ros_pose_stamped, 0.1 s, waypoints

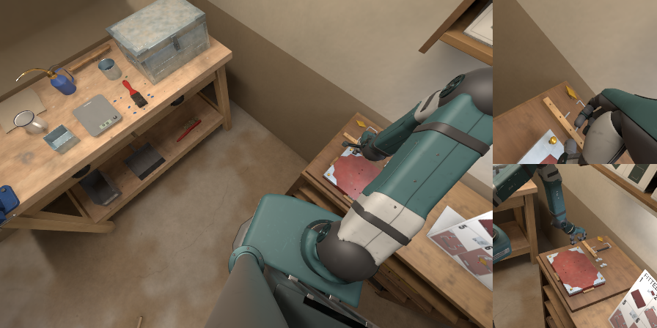R 557 -101 103, 7 -5 -100, 98 -18 8, 13, tips 17 27 106, 17 67 108, 6 43 74. Camera -9 196 907, 33 15 -93, 41 -91 0
pose: {position: {x: 0.5575, y: -0.1013, z: 0.1027}, orientation: {x: 0.768, y: 0.639, z: 0.010, w: 0.041}}
gripper: {position: 0.0131}
thumb: {thumb_x: 0.0174, thumb_y: 0.0270, thumb_z: 0.1063}
index: {index_x: 0.0174, index_y: 0.0669, index_z: 0.1080}
middle: {middle_x: 0.0058, middle_y: 0.0432, middle_z: 0.0740}

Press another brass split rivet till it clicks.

pose: {position: {x: 0.5570, y: -0.1012, z: 0.1043}, orientation: {x: 0.783, y: 0.621, z: 0.016, w: 0.023}}
gripper: {position: 0.0138}
thumb: {thumb_x: 0.0173, thumb_y: 0.0273, thumb_z: 0.1075}
index: {index_x: 0.0173, index_y: 0.0669, index_z: 0.1079}
middle: {middle_x: 0.0057, middle_y: 0.0432, middle_z: 0.0741}
